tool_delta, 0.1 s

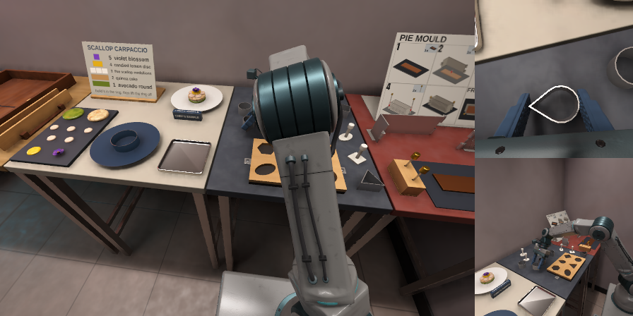R 37 443 603, -51 85 15, 28 0 96, 57. Base. Camera 486, 0 72 69, 100 0 0

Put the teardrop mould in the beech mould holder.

R505500489490500517490 B500500500
